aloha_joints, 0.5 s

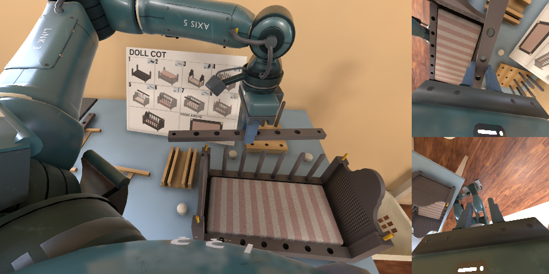R joints 116 60 -99 93 -65 112 -128, 409 -327 299, -24 6 -97, -25 -97 0, 35. L joints 112 42 -104 114 -75 86 16, 403 154 214, 0 1 -100, 79 61 1, 23. Torso joints 323. Base. Head 36 45. Camera 95 48 513, 57 42 -71, 59 -81 0
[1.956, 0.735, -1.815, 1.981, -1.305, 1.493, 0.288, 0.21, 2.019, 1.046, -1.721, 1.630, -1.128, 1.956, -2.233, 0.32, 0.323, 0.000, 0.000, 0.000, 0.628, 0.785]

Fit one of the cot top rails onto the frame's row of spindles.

[1.864, 0.516, -1.798, 1.788, -1.334, 1.453, 0.192, 0.00, 2.019, 1.047, -1.721, 1.631, -1.127, 1.956, -2.232, 0.32, 0.323, 0.000, 0.000, 0.000, 0.627, 0.785]
